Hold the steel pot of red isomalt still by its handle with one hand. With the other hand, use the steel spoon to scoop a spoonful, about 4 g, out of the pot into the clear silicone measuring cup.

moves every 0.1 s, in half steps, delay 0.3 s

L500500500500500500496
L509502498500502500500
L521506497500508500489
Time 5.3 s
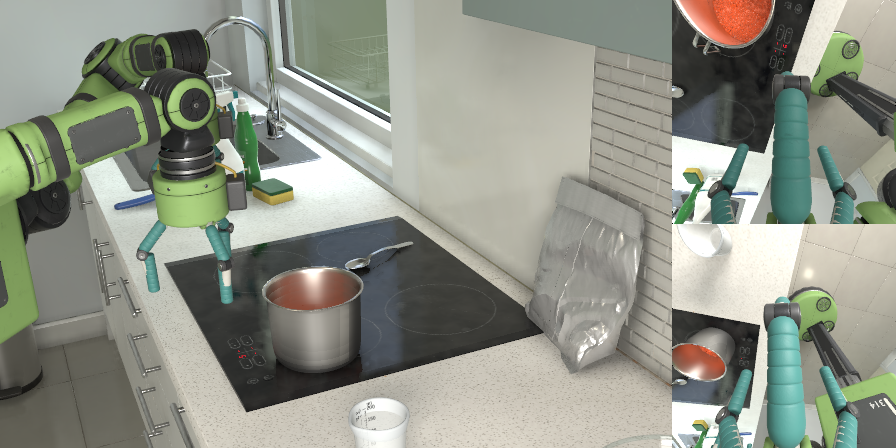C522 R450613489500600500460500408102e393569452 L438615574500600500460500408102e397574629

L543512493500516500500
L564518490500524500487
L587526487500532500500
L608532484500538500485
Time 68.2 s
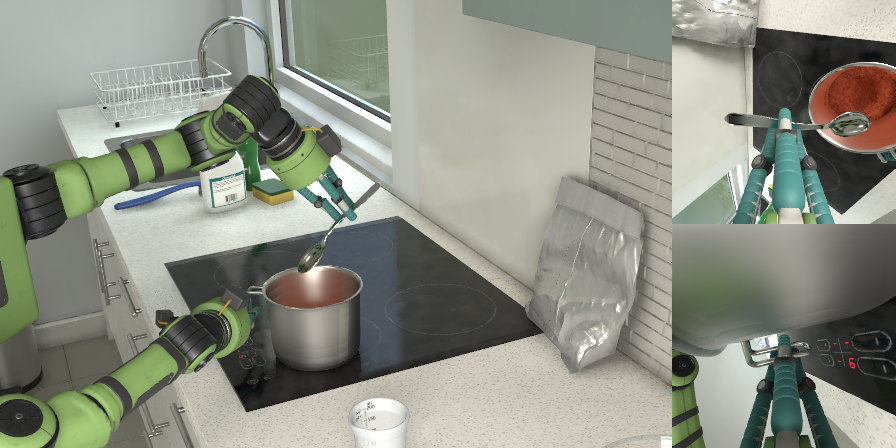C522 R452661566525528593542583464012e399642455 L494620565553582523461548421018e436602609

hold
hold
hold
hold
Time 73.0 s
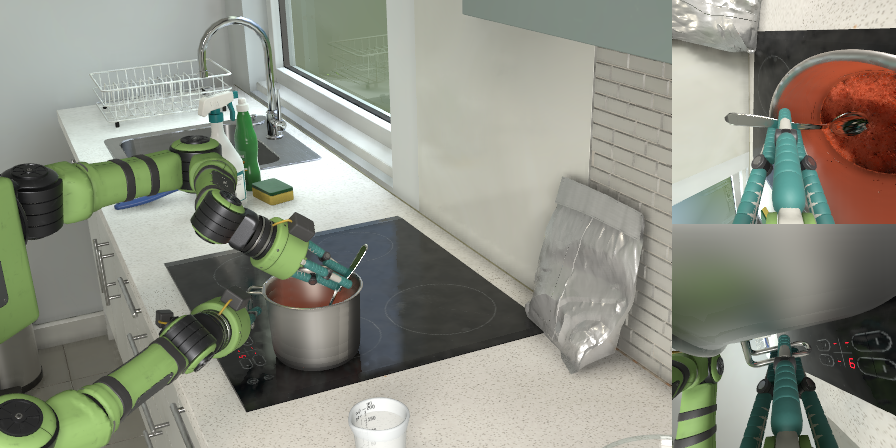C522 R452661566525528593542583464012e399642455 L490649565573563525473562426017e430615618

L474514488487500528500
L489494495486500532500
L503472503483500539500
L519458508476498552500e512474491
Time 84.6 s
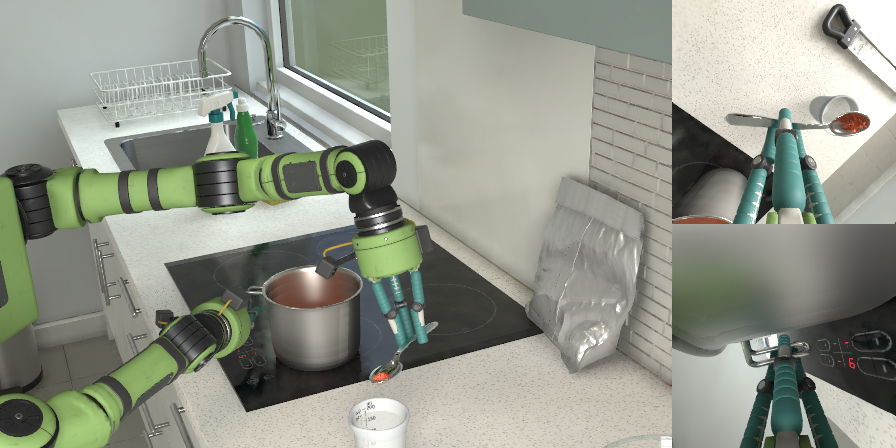C522 R452661566525528593542583464012e399642455 L514643506521594475506473404017e450606565

hold
hold
hold
hold
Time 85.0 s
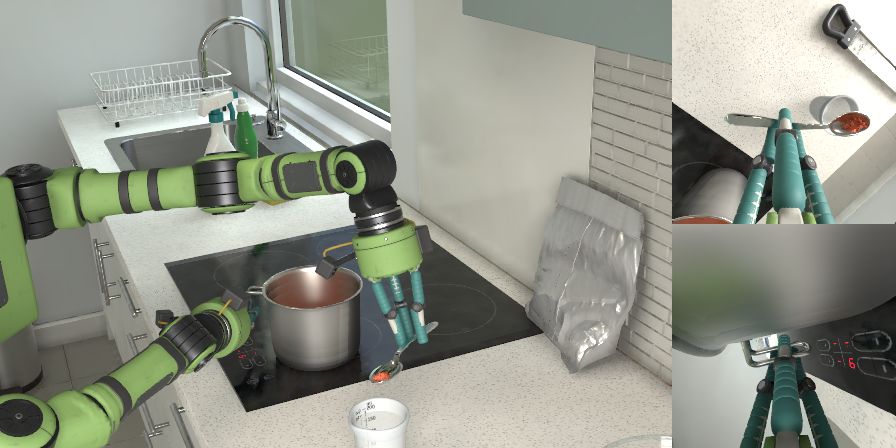C522 R452661566525528593542583464012e399642455 L514643506521594475506473404017e450606565

hold
hold
hold
hold
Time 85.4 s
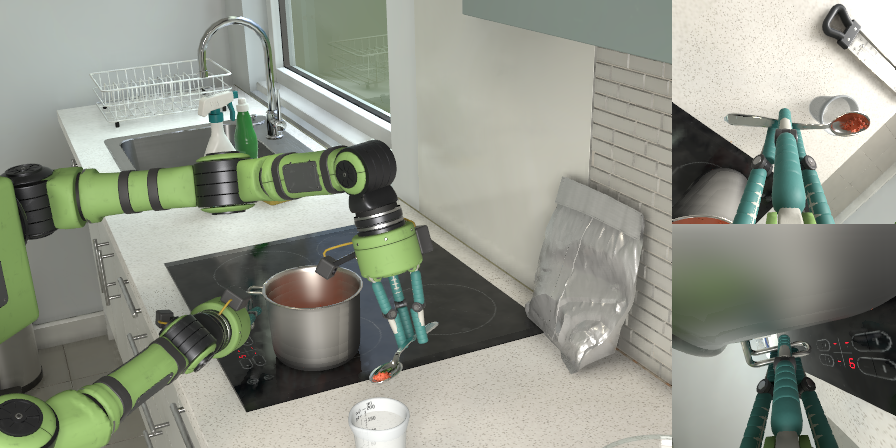C522 R452661566525528593542583464012e399642455 L514643506521594475506473404017e450606565

hold
hold
hold
L497510493
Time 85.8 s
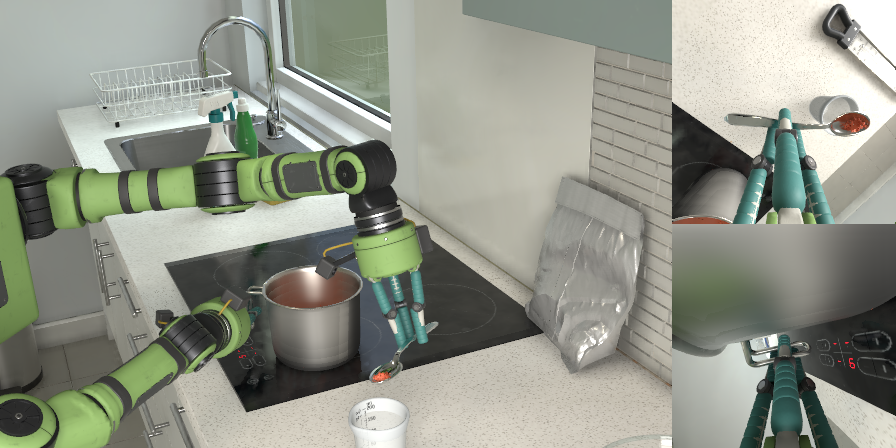C522 R452661566525528593542583464012e399642455 L514643506521594475506473404017e450606565

L495522487
L490534479500500498500
L489538477504500493500
L491522484510498484500
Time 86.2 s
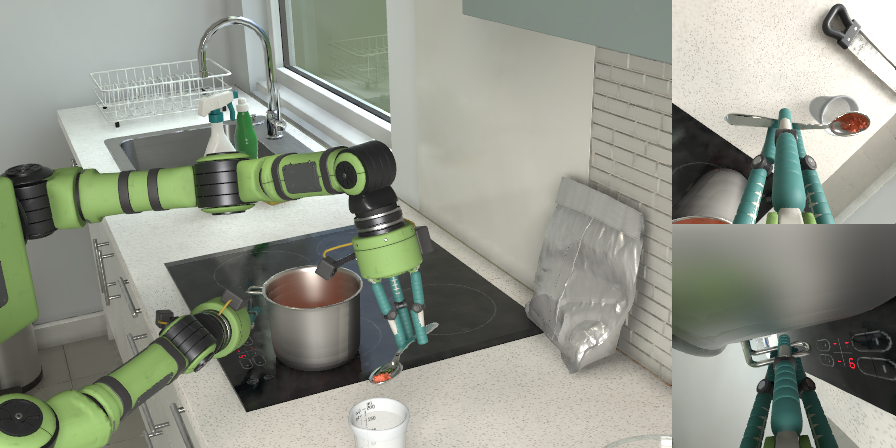C522 R452661566525528593542583464012e399642455 L513644506521594475506473404017e450606565

L494502492516496475500
L494484501522496466500e500486518
L495472503526494459500e501478513
L493468503528494457500e498476508
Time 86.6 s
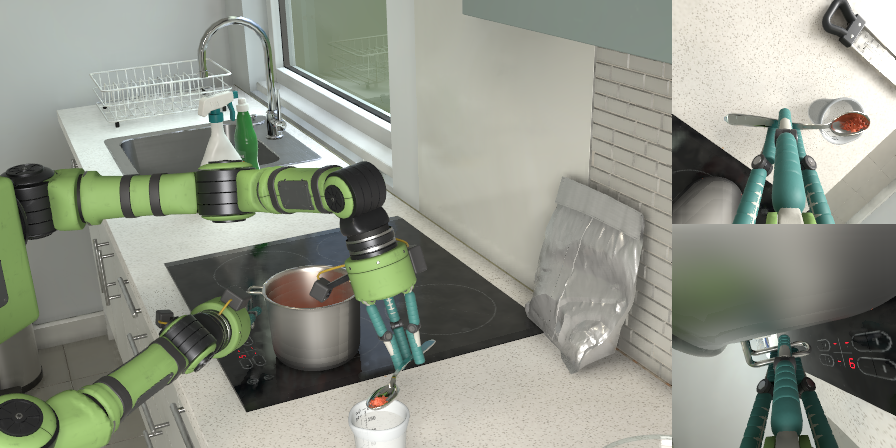C522 R452661566525528593542583464012e399642455 L512649503526594478505476403017e450609565

L492468500531494456500
L488470497530494458500
L485470494528496459500
L483474492525496463500
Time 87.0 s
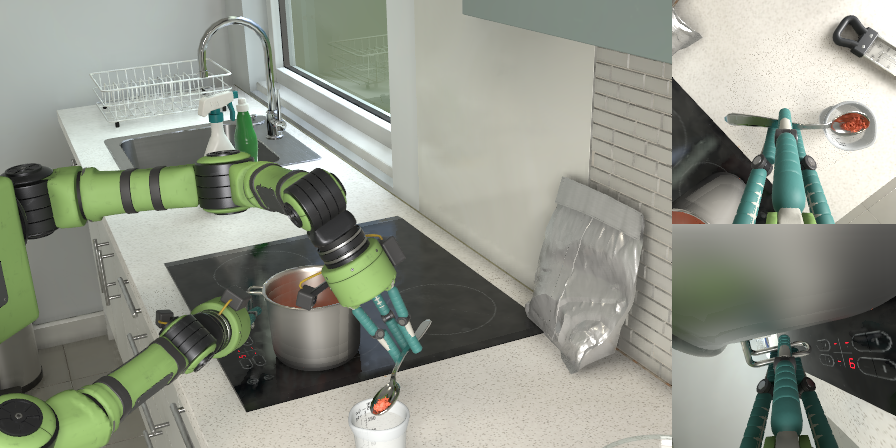C522 R453661566525528593542583464012e399642455 L511644503548587493504489401017e450607567

L483478492522496466500
L482480490522496466500
L478480487525494465500
L475480486527494461500
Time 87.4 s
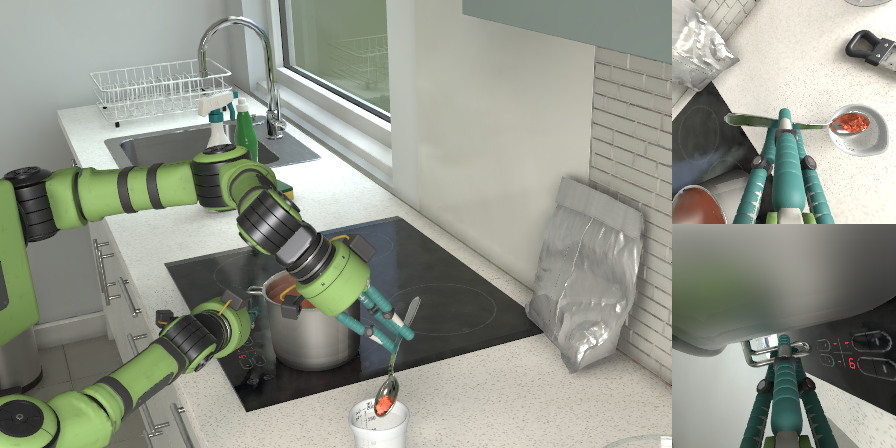C522 R453661566525528593542583464012e399642455 L509640502567573507506504400017e449604565

L471480483528494457500
L470484481529494455500
L468486480529494455500e491498440
L470490481528494457500
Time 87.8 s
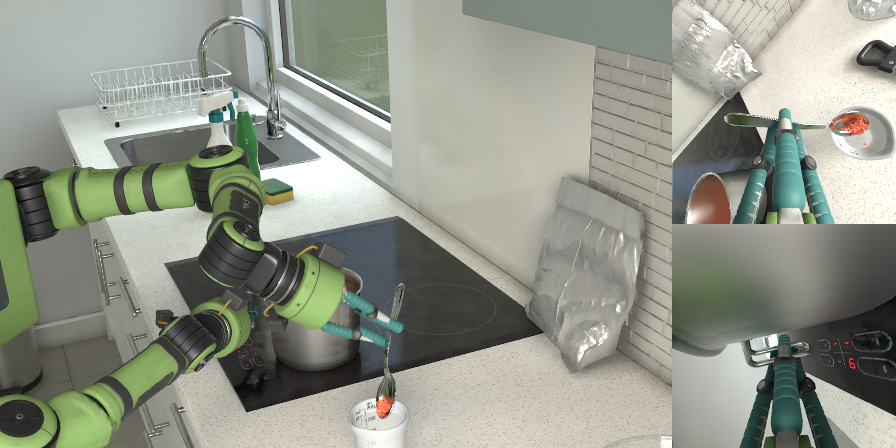C522 R453661566525528593542583464012e399642455 L505636500581556519511516402017e449603560

L471490483526494461500
L477492484521496470500
L482494488515498479500
L489496493509498488500
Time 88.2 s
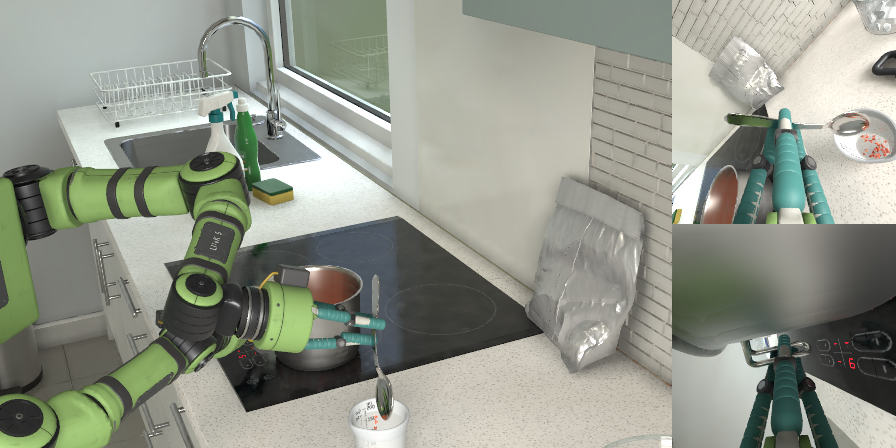C522 R453661566525528593542583464012e399642455 L500634497591529529520528406017e448603550

hold
hold
hold
hold
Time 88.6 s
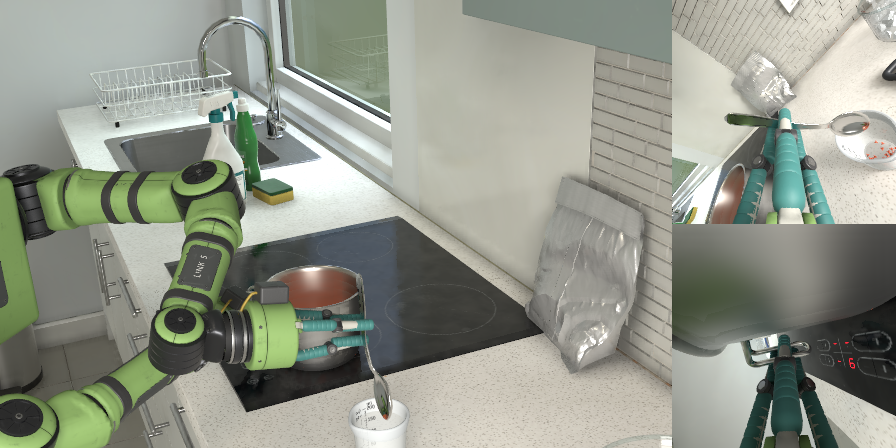C522 R453661566525528593542583464012e399642455 L497633495594515532526533409017e446604544

L500486500501504502500
L500468500505508505500
L501444506507516512500
L501432515510522517500
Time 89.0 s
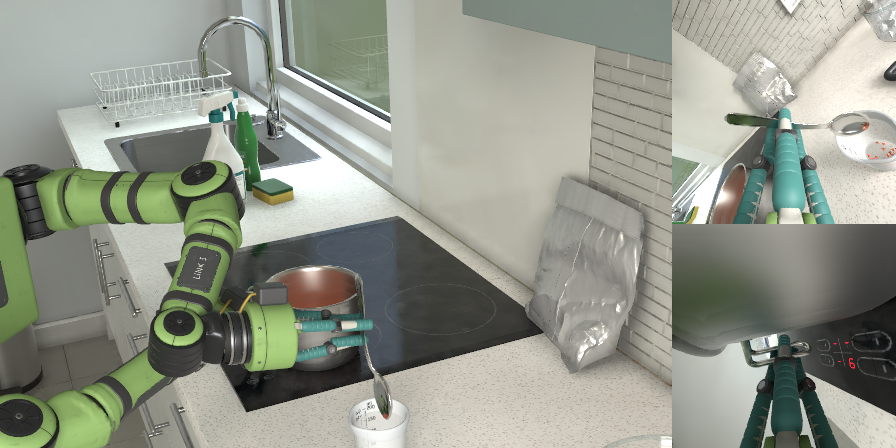C522 R452661566525528593542583464012e399642455 L497633495594515532526533409017e446604544

L501440531513528522500e505436583
L500456545517532522500
L499474557519534525500
L498482561519536525500
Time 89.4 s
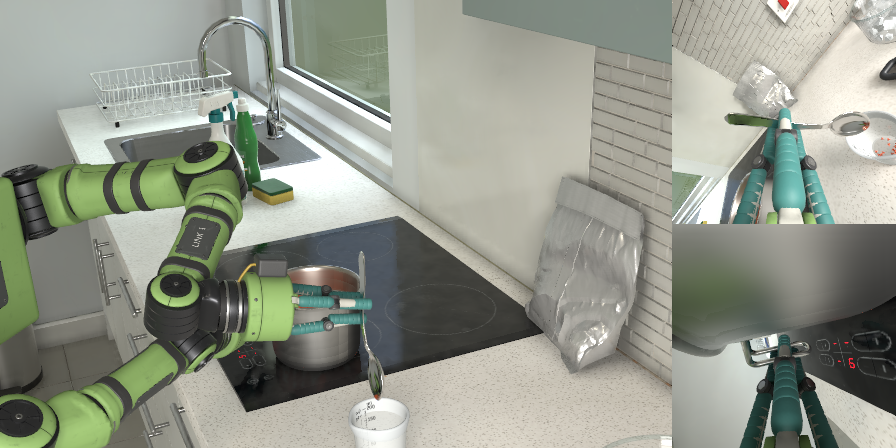C522 R452661566525528593542583464012e399642455 L497624496595520524515539409017e447599549

L500484564516536526500
L498484563516536526500
L498484563518534527500
L496484563519534525500
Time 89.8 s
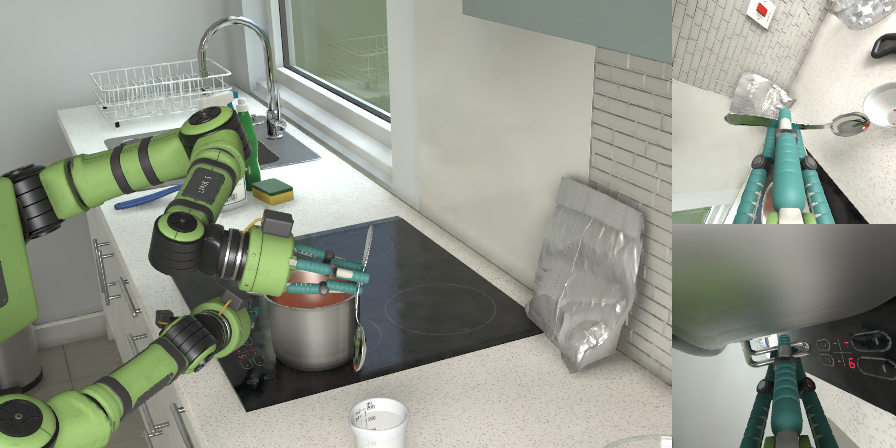C522 R452661566525528593542583464012e399642455 L497620506594532508490549413017e447591568

L497484565519534525500
L497488567516536526500
L496492569516536526500e453504598
L496496571517536524500
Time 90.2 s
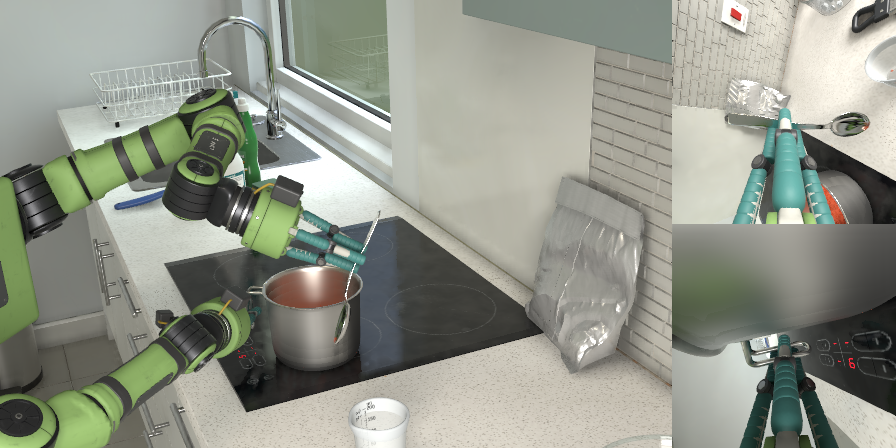C522 R452661566525528593542583464012e399642455 L497617516589546493466555424017e444588588

L495500575517536524500
L497506577519536525500
L496510581518536527500
L495514583519536525500
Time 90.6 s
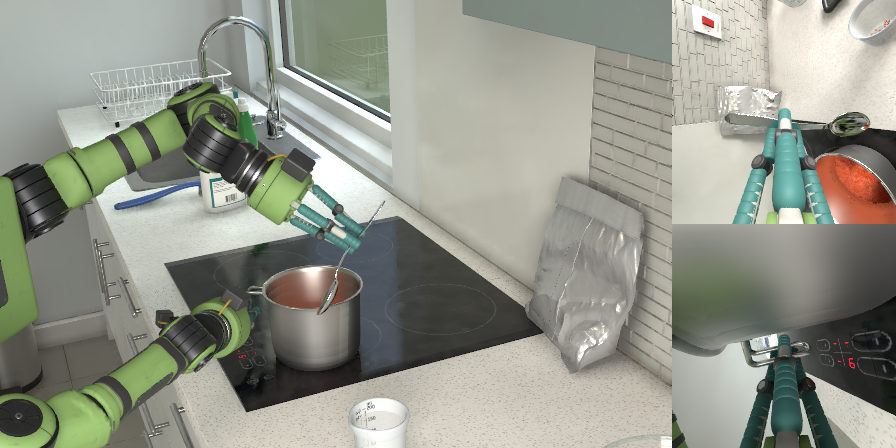C522 R452661566525528593542583464012e399642455 L496616528578560481443555439017e436589605

L495516583517536524500
L496516579517534524500
L497514567514528520500
L497510551511520515500
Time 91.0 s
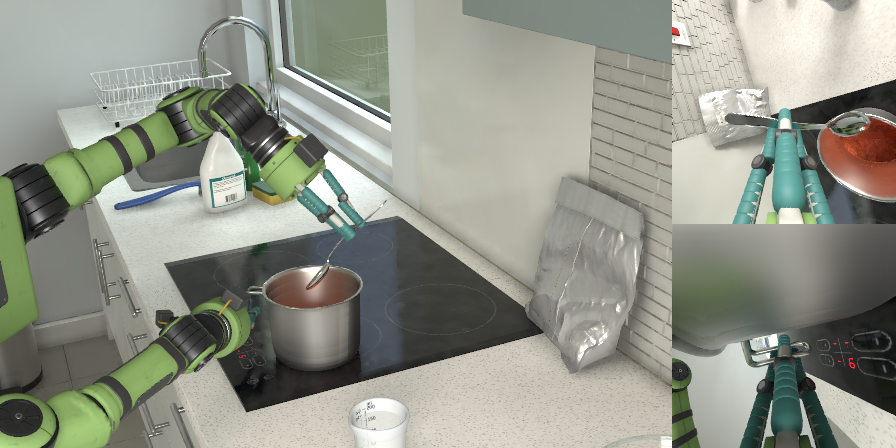C522 R452661566525528593542583464012e399642455 L495618542563573473424551458017e429593616

L498508528508512508500
hold
hold
L500500500
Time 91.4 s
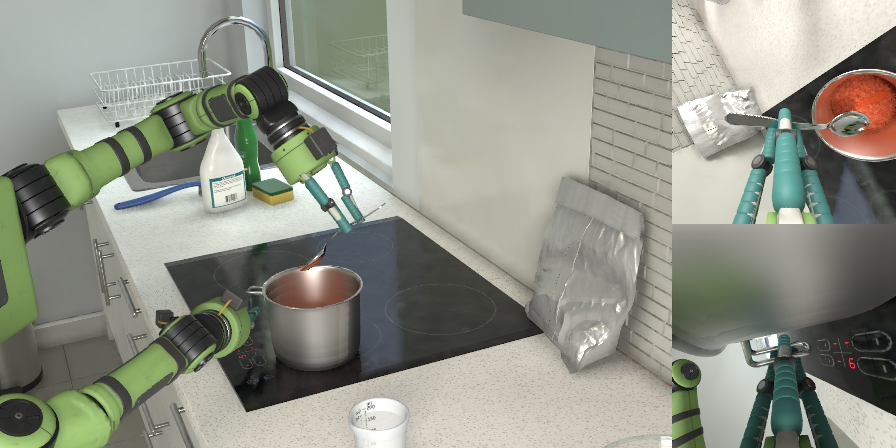C522 R452661566525528593542583464012e399642455 L495620553551581470414544475018e425596621

hold
hold
hold
hold
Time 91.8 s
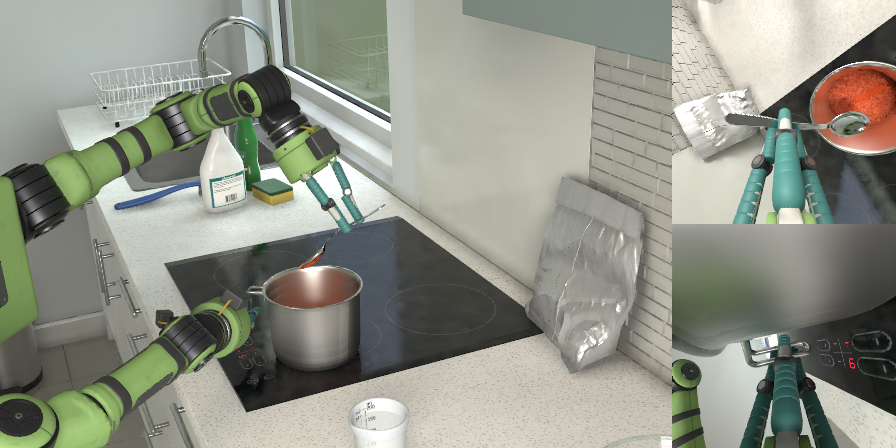C522 R452661566525528593542583464012e399642455 L495620554549582471413544477018e425596621

hold
hold
hold
hold
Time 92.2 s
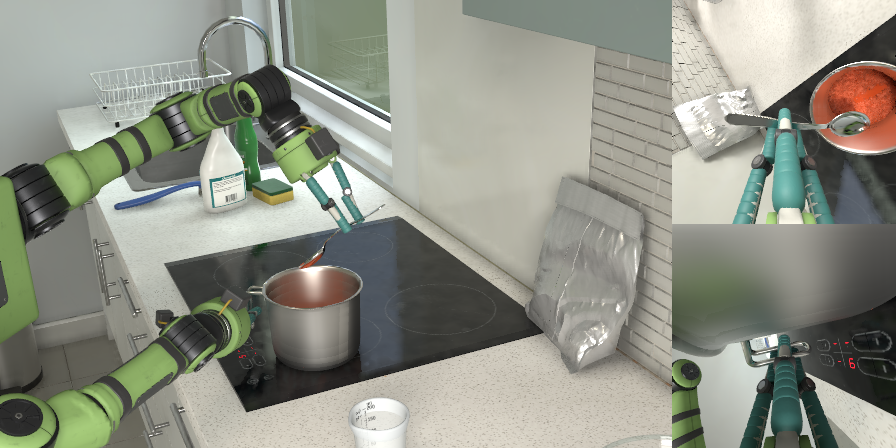C522 R452661566525528593542583464012e399642455 L495620554549582471413544477018e425596621

hold
hold
hold
hold
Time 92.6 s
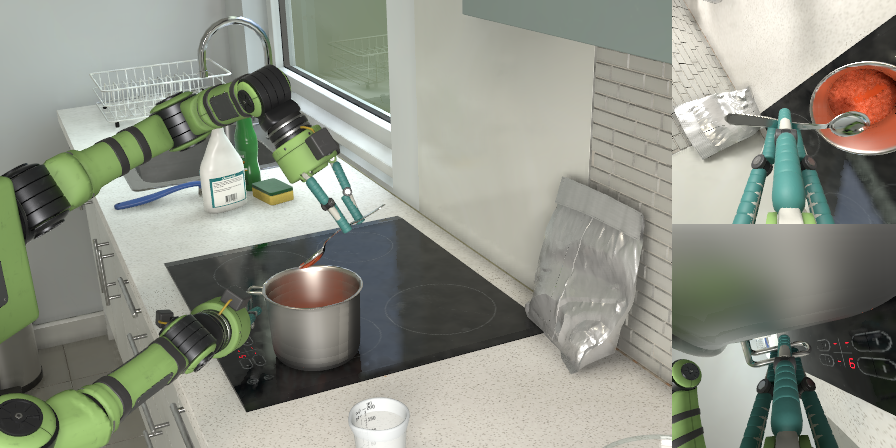C522 R452661566525528593542583464012e399642455 L495620554549582471413544477018e425596621

hold
hold
hold
hold
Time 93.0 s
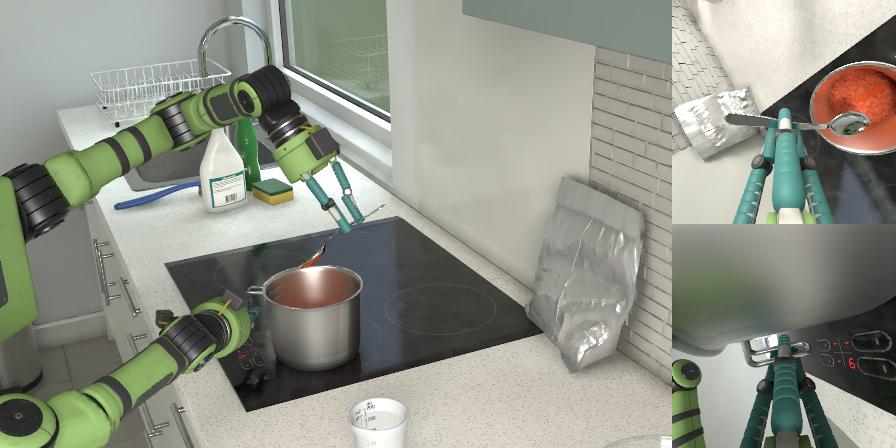C522 R452661566525528593542583464012e399642455 L495620554549582471413544477018e425596621

hold
hold
hold
hold
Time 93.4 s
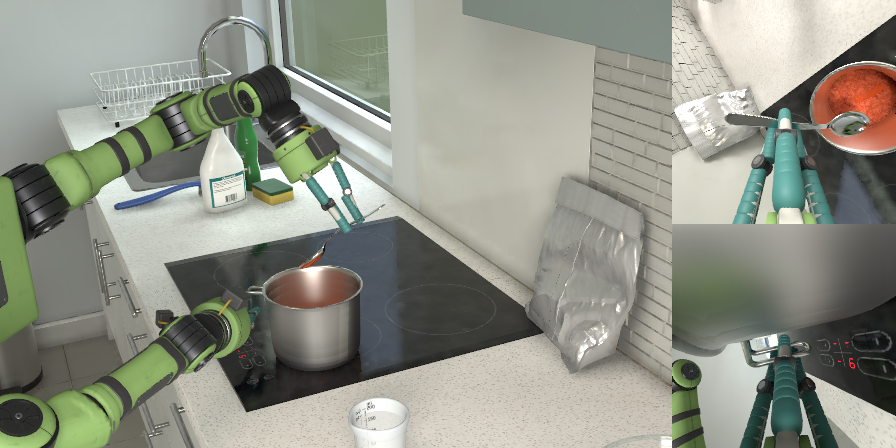C522 R452661566525528593542583464012e399642455 L495620554549582471413544476018e425596621

hold
hold
hold
hold
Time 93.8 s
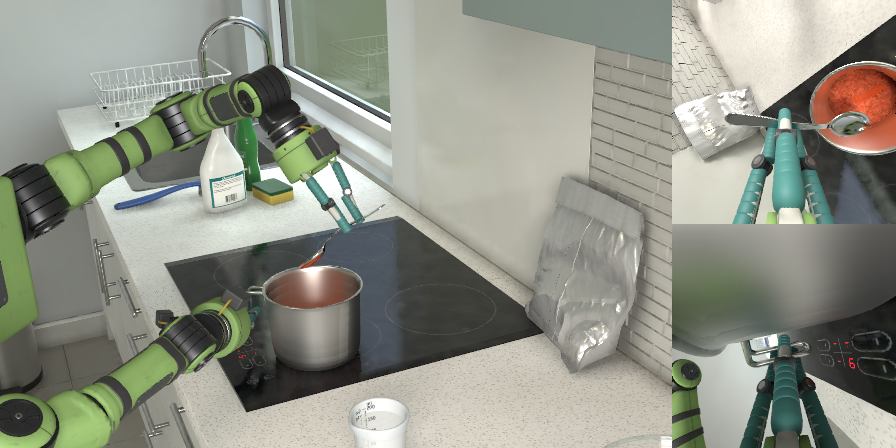C522 R452661566525528593542583464012e399642455 L495620554549582471413544476018e425596621

hold
hold
hold
hold
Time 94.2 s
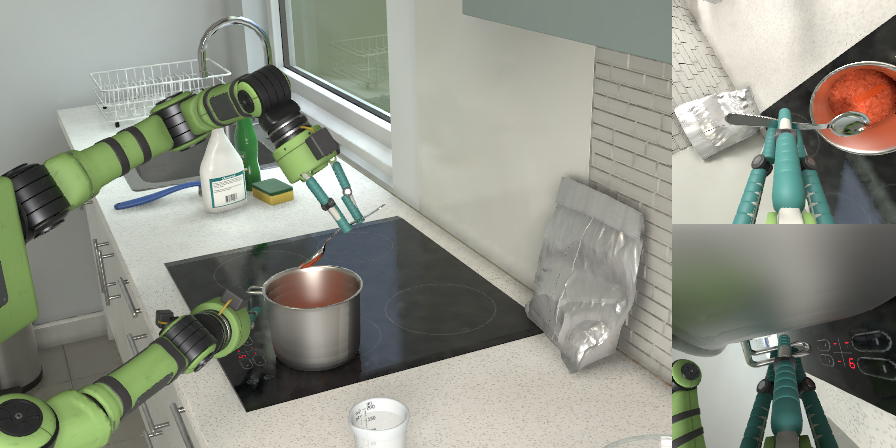C522 R452661566525528593542583464012e399642455 L495620554549582471413544476018e425596621

hold
hold
hold
hold
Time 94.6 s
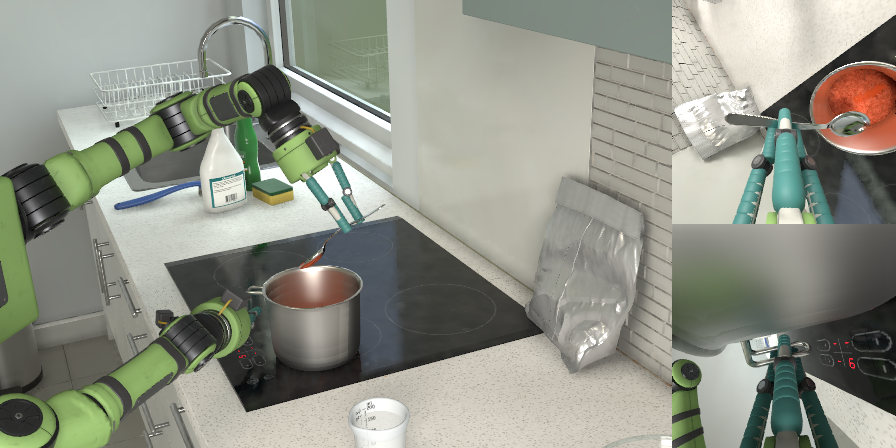C522 R452661566525528593542583464012e399642455 L495620554549582471413544476017e425596621

hold
hold
hold
L498512501496500493500
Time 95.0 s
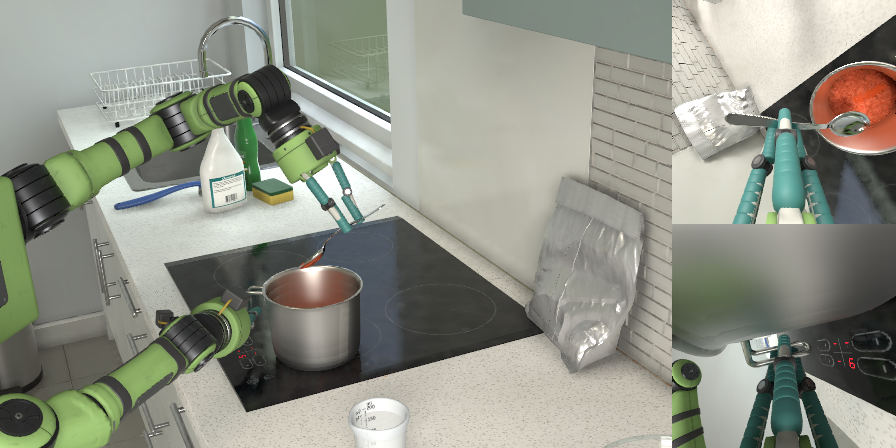C522 R452661566525528593542583464012e399642455 L495620554549582471413544476017e425596621

L495528503493500484500
L493548504488500473500
L490562506485500466500
L488570506482500461500
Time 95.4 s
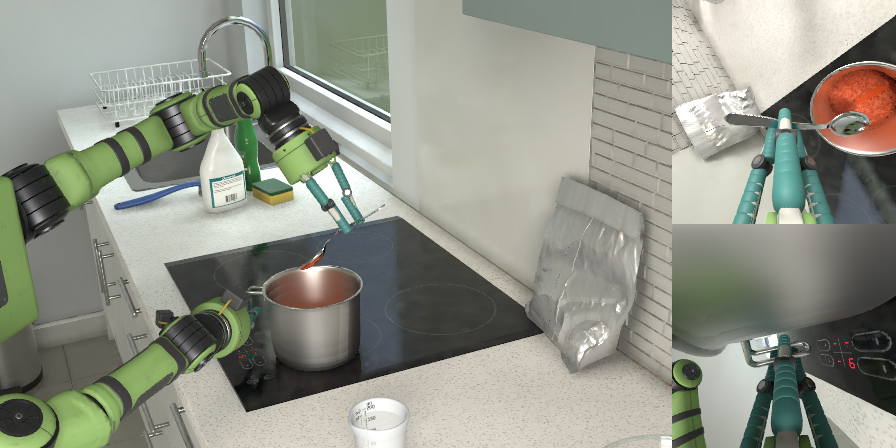C522 R452661566525528593542583464012e399642455 L495621554551581470414545476017e425596622

L487570503482500461500
L489568502487502468500
L492566500491502477500
L496564499495502487500
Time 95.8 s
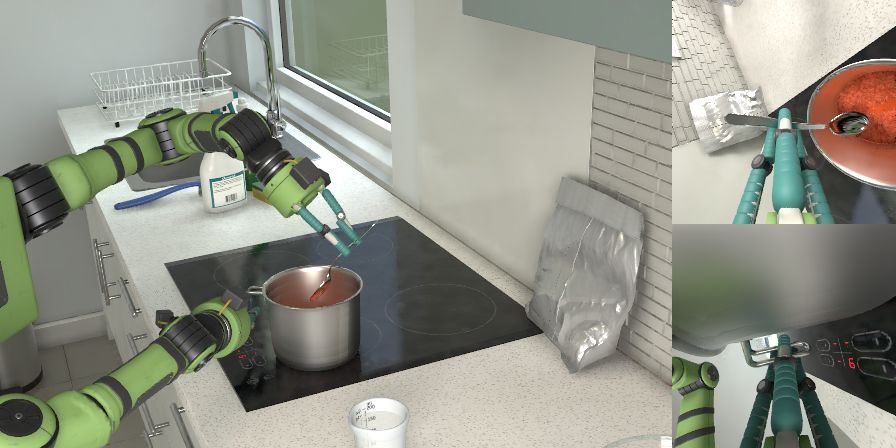C522 R452661566525528593542583464012e399642455 L494631555566566465425559471017e417605629

L499562498
L498552500501500504500
L493540503505500515500
L488530507510500527500
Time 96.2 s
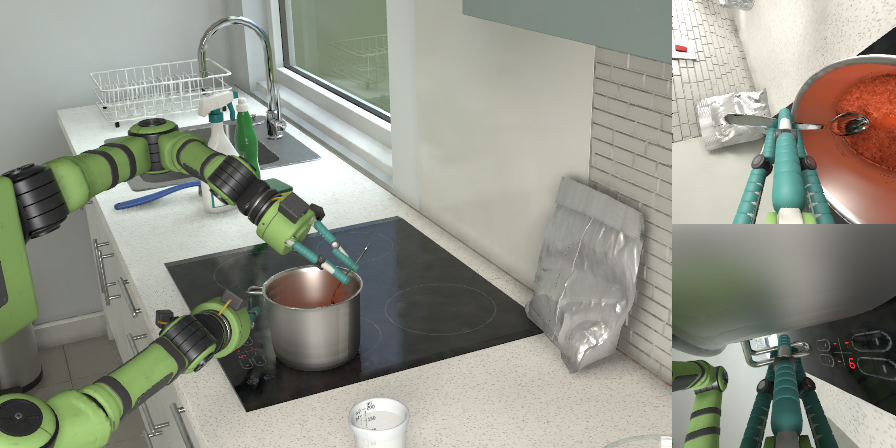C522 R452661566525528593542583464012e399642455 L493642555574555461433567468017e410610634

L481524510515500534500
L475524511516500537500
L471522512516500537500
L469520511513500532500
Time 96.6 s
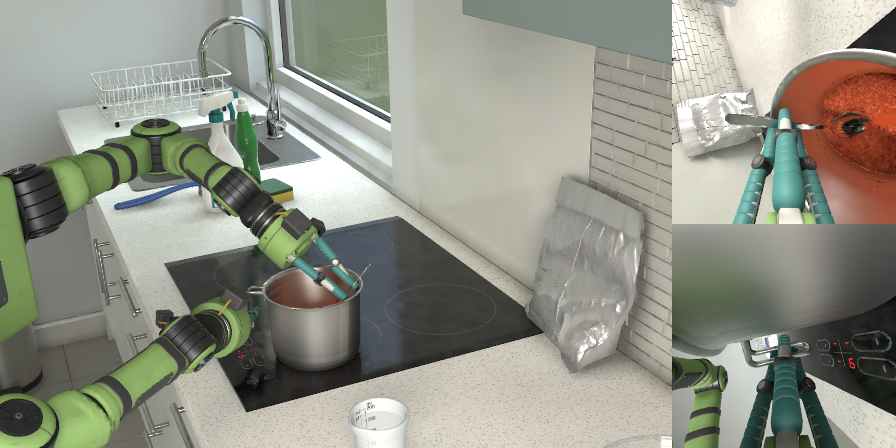C522 R453661566525528593542583464012e399642455 L491649555568563462427562470017e411610633

L473514510512500529500
L488494506513500532500
L504474499517500541500e557458456
L520458492523500552500
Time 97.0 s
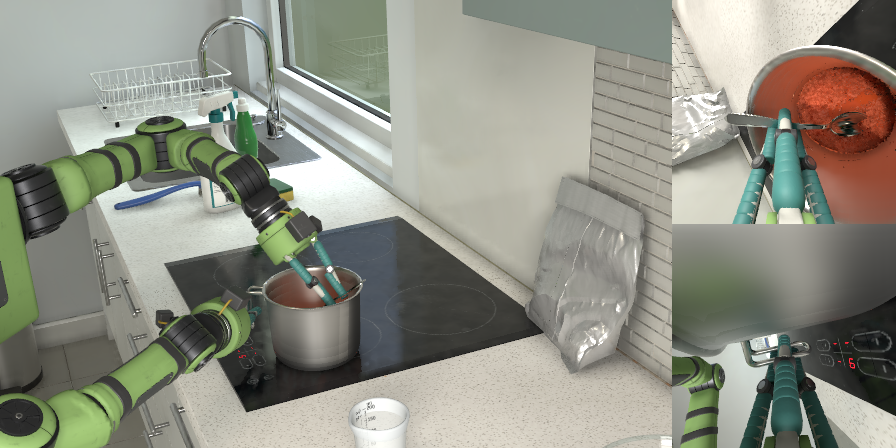C522 R453661566525528593542583464012e399642455 L487653557554578469416548475017e414609631

L527454488529500562500
L528460486529500562500
L524468485526500557500
L524470487521500550500
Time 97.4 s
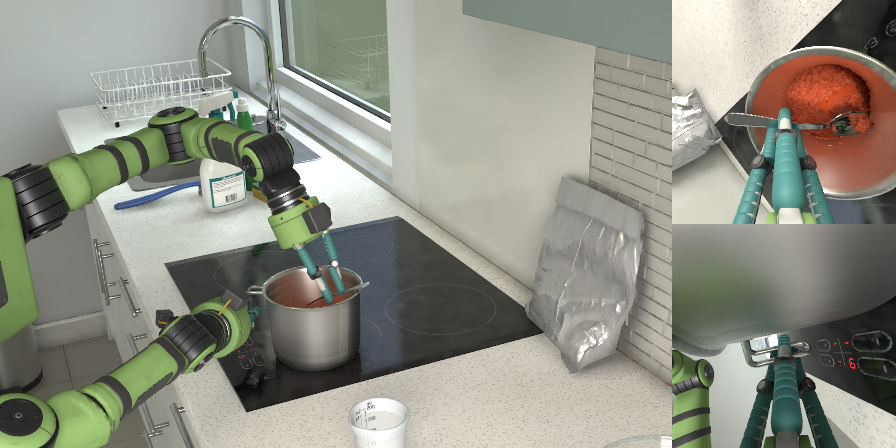C522 R453661566526528593542583464012e399642455 L488649557533592478406528479017e422604625

L524468487517500543500
L525464487515500534500
L524462487511500525500
L516470491507500516500
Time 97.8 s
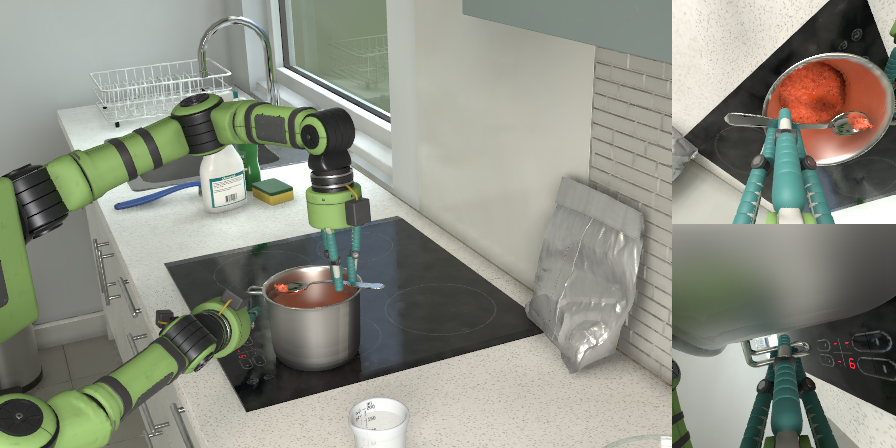C522 R453661566525528593542583464012e399642455 L492644555500600492402499481017e437594606

L509484496
hold
hold
hold
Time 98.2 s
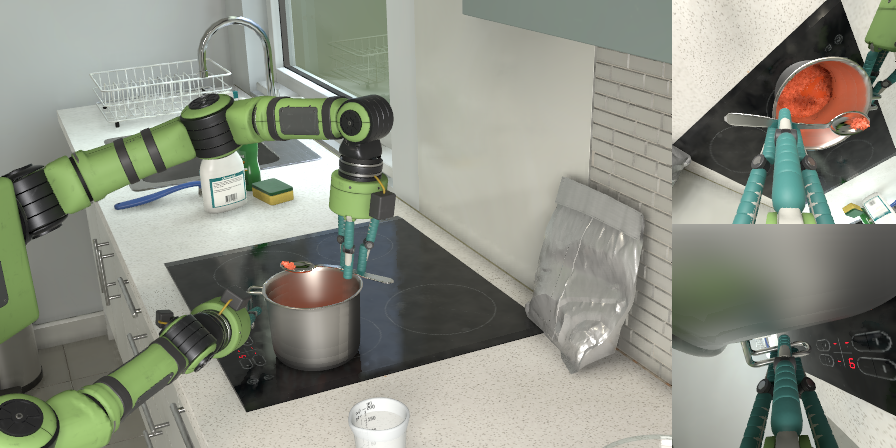C522 R452661566525528593542583464012e399642455 L495638553486599498403486481017e443591590

hold
hold
hold
hold
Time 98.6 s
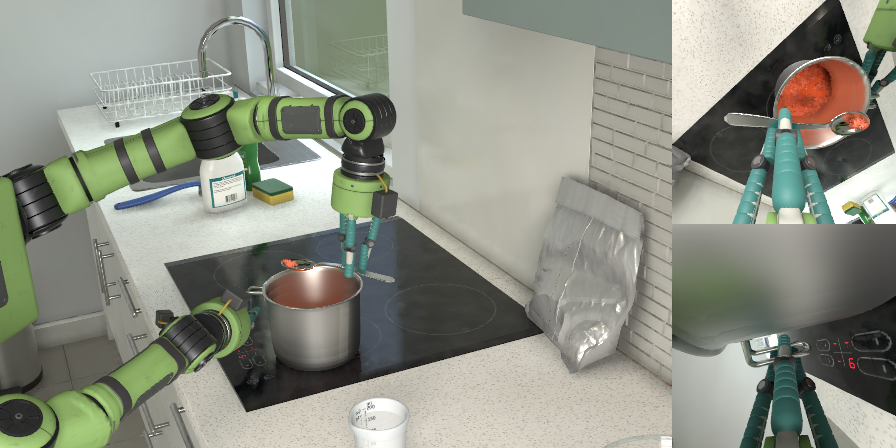C522 R452661566525528593542583464012e399642455 L496638553485599498403485481017e444591589

hold
hold
hold
hold
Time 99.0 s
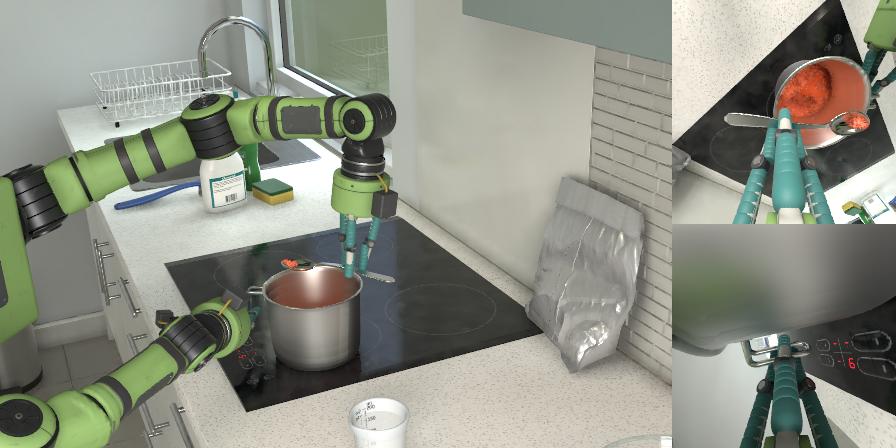C522 R452661566525528593542583464012e399642455 L496638553485599498403485481017e444591589

hold
hold
hold
hold
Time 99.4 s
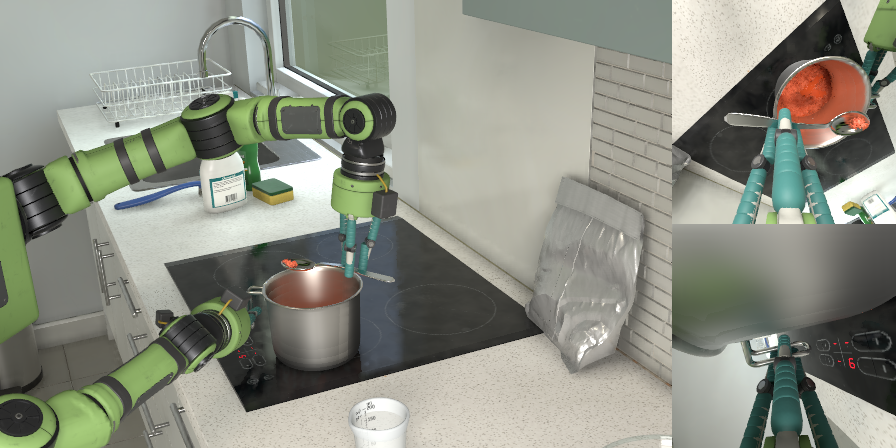C522 R452661566525528593542583464012e399642455 L496638553485599498403485481017e444591589

hold
hold
hold
hold
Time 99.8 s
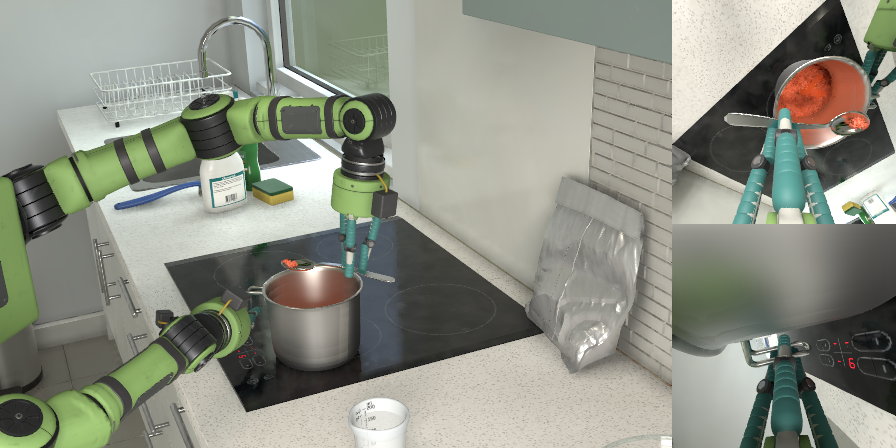C522 R452661566525528593542583464012e399642455 L496638553486599498403485481017e444591589

hold
hold
hold
hold
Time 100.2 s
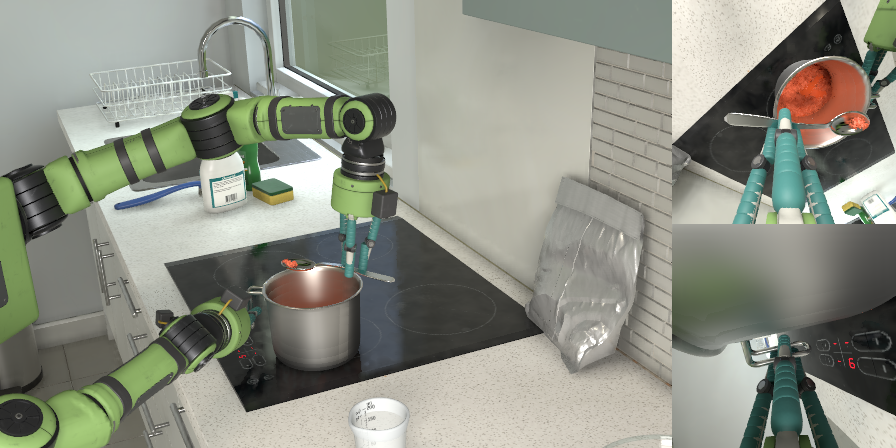C522 R452661566525528593542583464012e399642455 L496638553485599498403485481017e444591589

hold
hold
hold
hold
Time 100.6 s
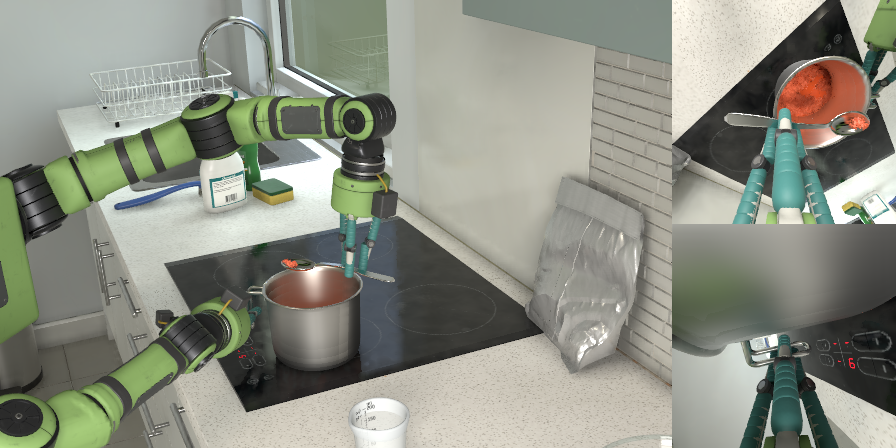C522 R452661566525528593542583464012e399642455 L496638553485599498403485481017e444591589

hold
hold
hold
hold
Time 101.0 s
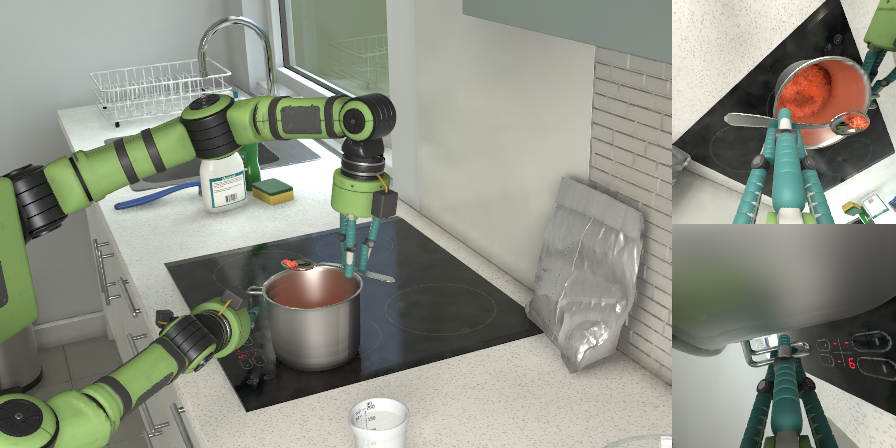C522 R452661566525528593542583464012e399642455 L496638553485599498403485481017e444591589

hold
hold
hold
hold
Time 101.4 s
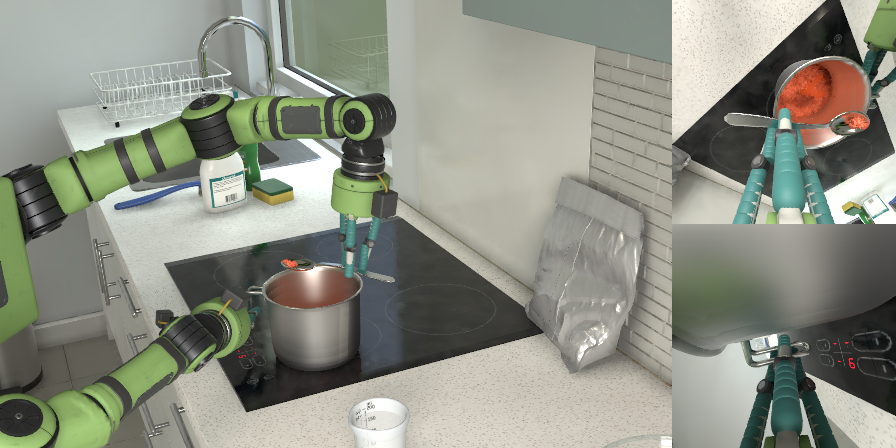C522 R452661566525528593542583464012e399642455 L496638553485599498403485481017e444591589

hold
hold
hold
hold
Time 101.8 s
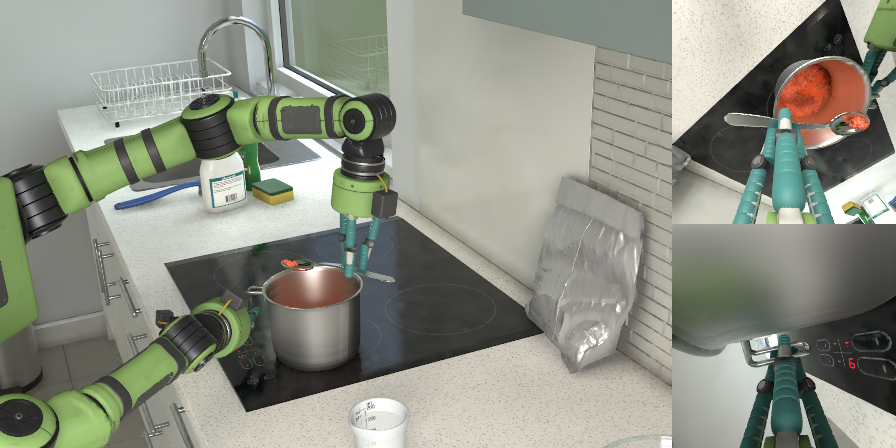C522 R452661566525528593542583464012e399642455 L496638553486599498403485481017e444591589

hold
hold
hold
hold
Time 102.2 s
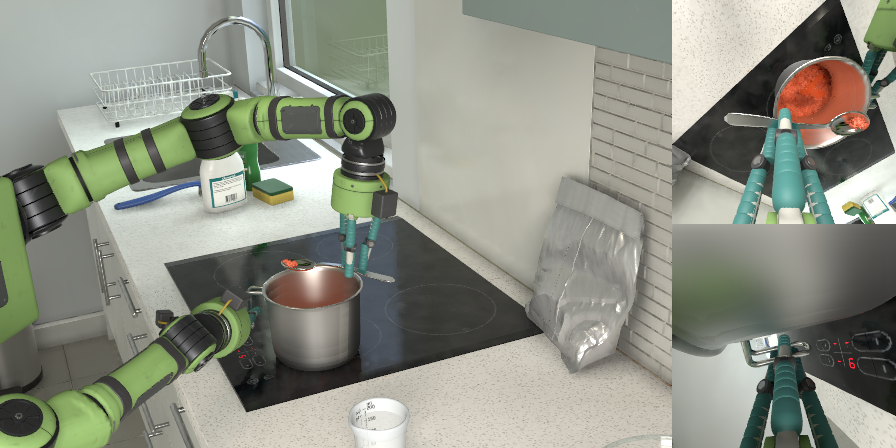C522 R452661566525528593542583464012e399642455 L496638553485599498403485481017e444591589

hold
hold
hold
hold
